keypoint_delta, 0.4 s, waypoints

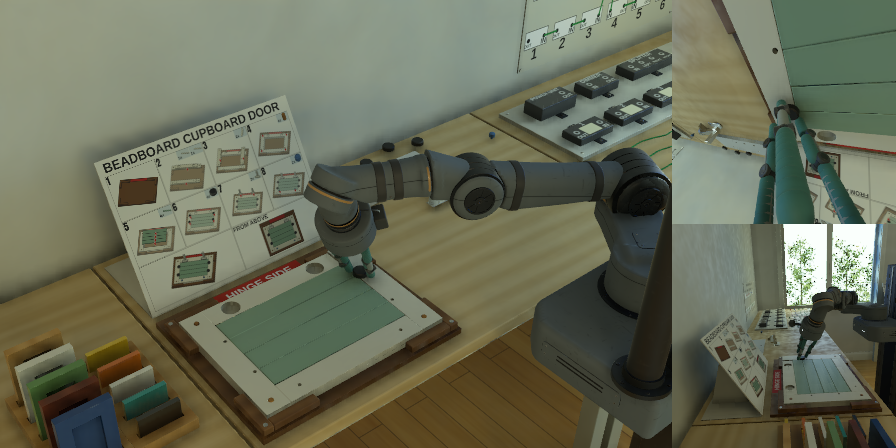R 48 1069 1377, 18 87 46, -33 50 -80, 35. Base. Camera 1906, 0 58 82, 100 0 0

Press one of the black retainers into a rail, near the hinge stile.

R500504499503492512497504494 B500499500
